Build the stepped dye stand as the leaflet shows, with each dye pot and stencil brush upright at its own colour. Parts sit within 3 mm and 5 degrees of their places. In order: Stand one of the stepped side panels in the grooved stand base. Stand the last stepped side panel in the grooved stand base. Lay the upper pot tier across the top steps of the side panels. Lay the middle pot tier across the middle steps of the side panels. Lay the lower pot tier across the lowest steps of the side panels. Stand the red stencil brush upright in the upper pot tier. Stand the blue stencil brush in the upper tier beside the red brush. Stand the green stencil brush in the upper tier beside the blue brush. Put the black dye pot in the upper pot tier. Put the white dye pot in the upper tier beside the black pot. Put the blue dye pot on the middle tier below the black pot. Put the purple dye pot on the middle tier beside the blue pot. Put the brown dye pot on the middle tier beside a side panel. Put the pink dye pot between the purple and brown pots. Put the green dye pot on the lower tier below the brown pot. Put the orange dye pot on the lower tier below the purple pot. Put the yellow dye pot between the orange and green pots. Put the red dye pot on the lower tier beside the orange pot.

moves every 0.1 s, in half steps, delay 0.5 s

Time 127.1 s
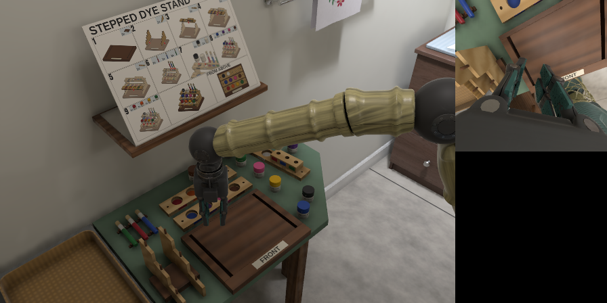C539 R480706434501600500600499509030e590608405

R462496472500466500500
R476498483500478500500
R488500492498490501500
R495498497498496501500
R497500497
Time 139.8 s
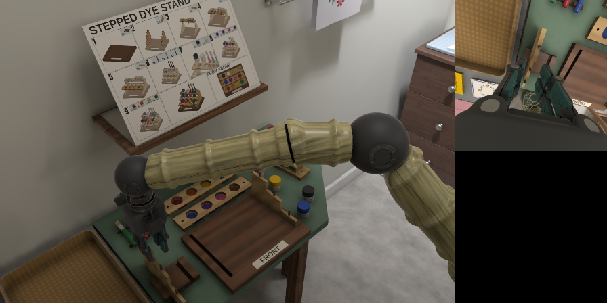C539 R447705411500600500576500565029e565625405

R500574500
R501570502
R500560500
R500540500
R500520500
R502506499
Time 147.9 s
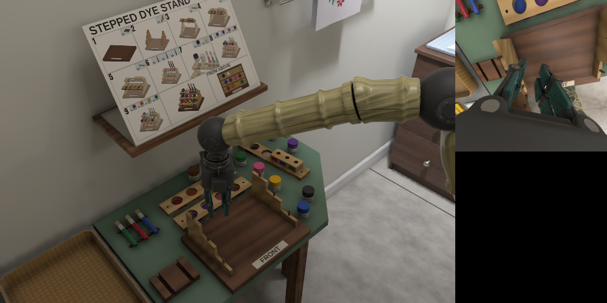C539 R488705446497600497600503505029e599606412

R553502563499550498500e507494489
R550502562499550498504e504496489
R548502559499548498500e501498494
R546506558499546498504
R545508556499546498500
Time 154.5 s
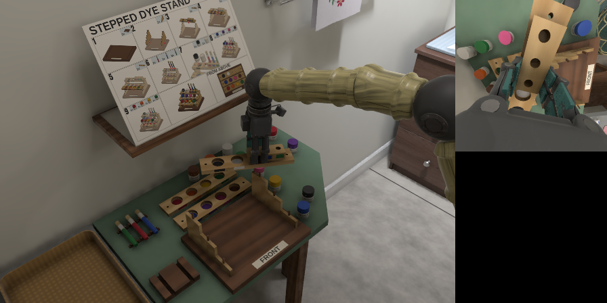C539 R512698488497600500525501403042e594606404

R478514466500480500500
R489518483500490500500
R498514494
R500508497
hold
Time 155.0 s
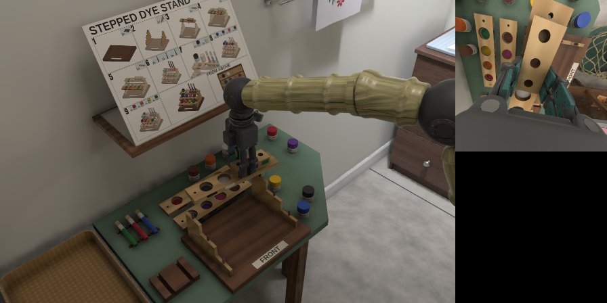C539 R502695471500600500557500418042e594605399

hold
R500498500
hold
hold
R496504501
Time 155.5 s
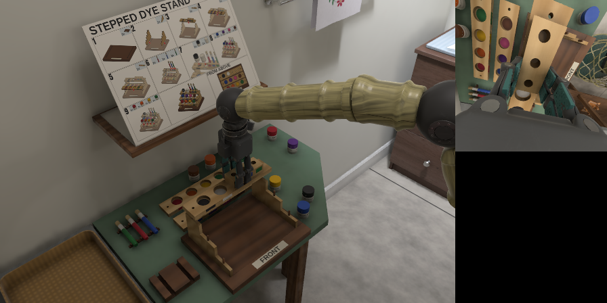C539 R499699466501600500565500424042e593606399

R493508503e488506502
R495510504e490506500
R498508501e496502501
R502506499e498500501
R502506499e498500501
R500508500e498502501
R500506500e498502501
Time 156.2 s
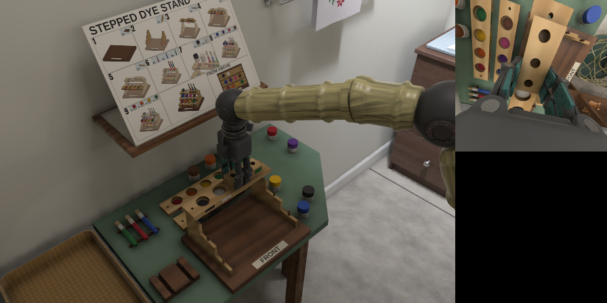C539 R498700467501600500565500424042e591607400

hold
hold
R499498498
hold
R500500500
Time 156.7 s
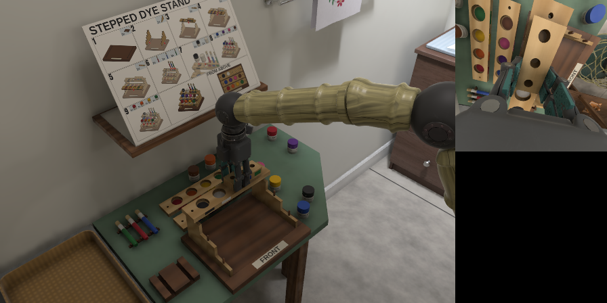C539 R498703467501600500565500424042e590607400

R500504500
R500510500
R500512500
R500510500
R500506500
hold
R500500497
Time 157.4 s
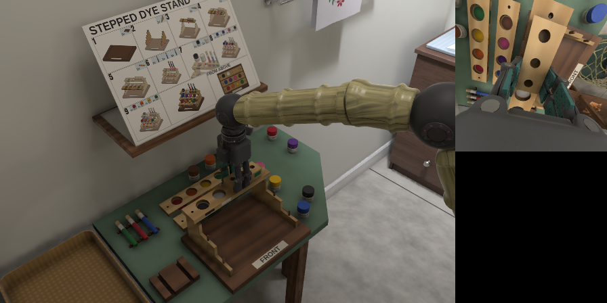C539 R498704467501600500565500424042e590607400

hold
R500500500
R500500500
R500502500500500500510
R500500500500500500508
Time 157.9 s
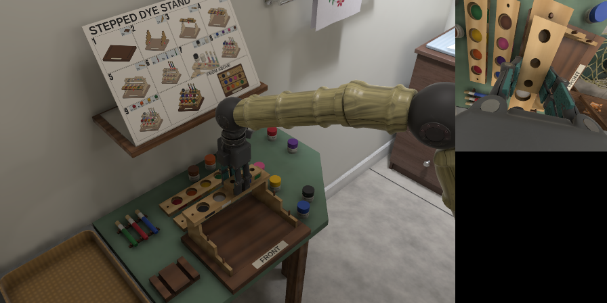C539 R498706467501600500565500424042e590607400

hold
hold
hold
hold
R499496498
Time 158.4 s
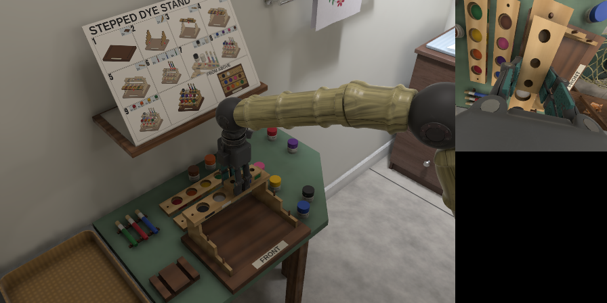C539 R498706467501600500565500424049e590608401

R500482497
R500468500
R500460503502500499500
R493458508506500498500
R485464520513498494500e474508474
R476472534524498491493
R465492543533498486500
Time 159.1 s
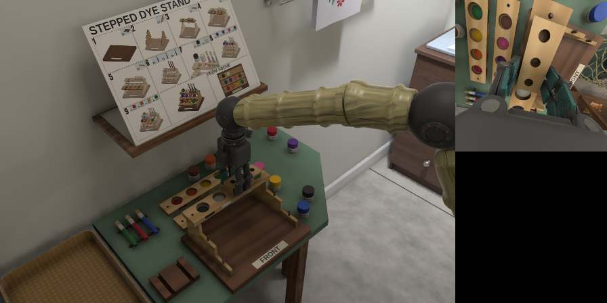C539 R498704467501600500565500424050e591607400

R465510549537498486486
R470528539534498485500e439536475
R479542532529498485491e453530489
R487558526526498482500e458530503
R489572519524498478494e458532511
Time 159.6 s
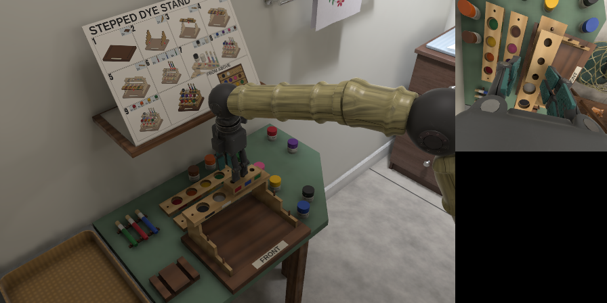C539 R495695471504599510565505424049e586608395

R491578515521498475500e455538524
R496574514514500473500e458542537
R502570512506504472500e458548549
R505562509497508471500e454552545
R510548502491512473500
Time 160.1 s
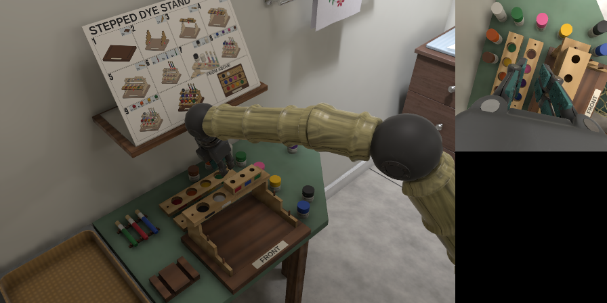C539 R488705482520589540569516429024e569619392

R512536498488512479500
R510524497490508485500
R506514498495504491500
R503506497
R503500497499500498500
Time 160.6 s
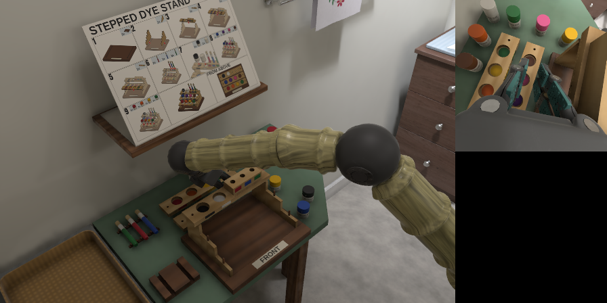C539 R488724485544579544569502428022e557632403

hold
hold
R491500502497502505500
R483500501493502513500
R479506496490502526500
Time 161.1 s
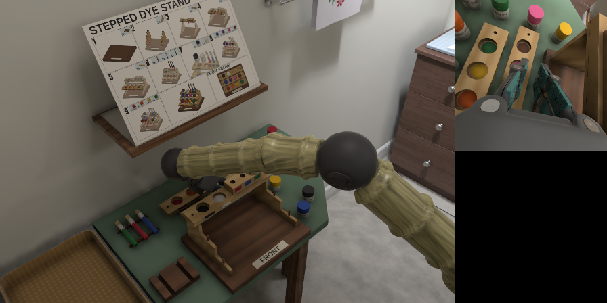C539 R489729484554576537565491424021e553637406

R480508488488502533500
R486504483488502530500
R493504485489500524500
R498500488493500516500
R502496493495500509500
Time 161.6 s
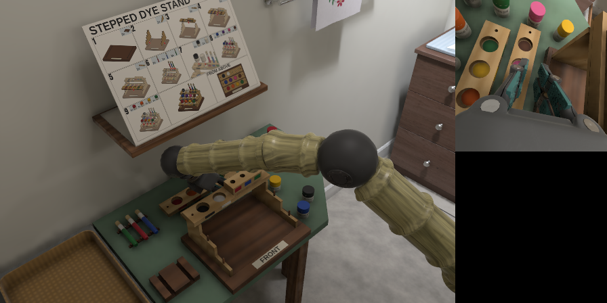C539 R487729484549581533565492424022e556635410

hold
hold
hold
R500510500
R500522500
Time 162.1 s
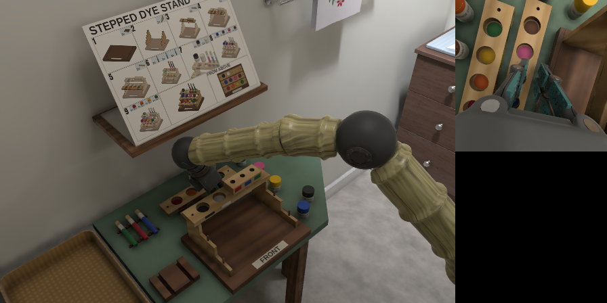C539 R485730481530592525565500424021e564628413

R498528501
R497526500
R499516498
R502510499500500503492
hold
